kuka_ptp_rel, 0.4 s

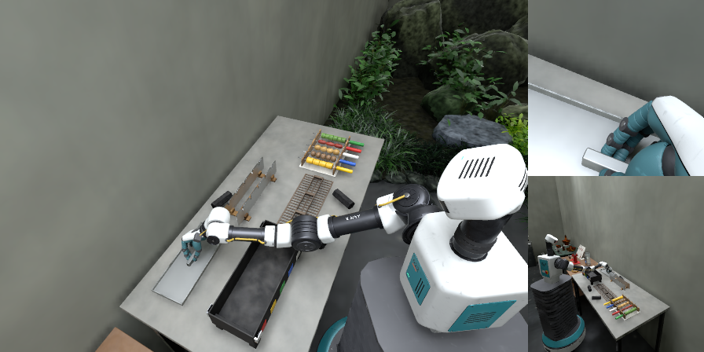R joints 59 10 38 13 -51 26, 745 -312 21, 19 36 -91, 88 -47 0, 8, tips 15 31 124, 23 55 125, 6 55 125, -10 40 59, -19 37 57. Torso joints 293. Base. Camera 434 319 1030, 0 -72 -69, -100 6 -6

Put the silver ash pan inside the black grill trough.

PTP_REL {A1 -3.70, A2 -0.31, A3 18.92, A4 -2.49, A5 -14.84, A6 4.99}
GRIP(0.0)
